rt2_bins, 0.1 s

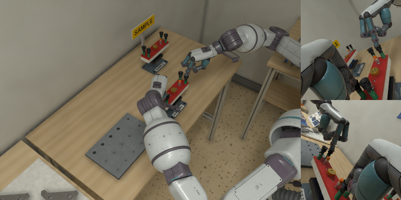R 670 165 193, 25 39 -89, 46 76 46, 0, tips 29 55 100, 25 62 154, 9 55 93. L 676 347 192, 28 -36 -89, -56 69 -46, 0, tips 30 -54 100, 26 -60 154, 8 -54 93. Camera 92 997 1123, 47 -47 -75, -71 -71 0

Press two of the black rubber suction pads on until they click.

0 127 128 129 128 128 128 255 128 128 128 129 126 127 128 128 128 128 128 130 128 128 128 255 128 128 128 128 128 128 128 128 128
